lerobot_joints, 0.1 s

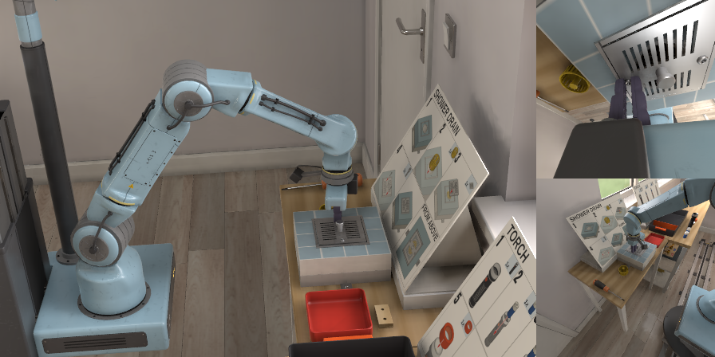R joints 12 28 17 95 -28 68 -2, 576 -3 88, 0 1 -100, -17 -99 -1, 7. Torso joints 345. Base. Camera 404 -1583 1078, 1 87 -49, 100 -5 -5
{"j1.pos": 12.3, "j2.pos": 28.2, "j3.pos": 16.8, "j4.pos": 94.7, "j5.pos": -27.7, "j6.pos": 68.5, "j7.pos": -1.7, "grip.pos": 10, "t1.pos": 345.4, "forward.pos": 0.0, "left.pos": 0.0, "turn_left.pos": 0.0}

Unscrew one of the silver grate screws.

{"j1.pos": 16.4, "j2.pos": 28.5, "j3.pos": 22.5, "j4.pos": 95.3, "j5.pos": -31.2, "j6.pos": 68.8, "j7.pos": -26.1, "grip.pos": 0, "t1.pos": 345.4, "forward.pos": 0.0, "left.pos": -0.2, "turn_left.pos": 0.0}
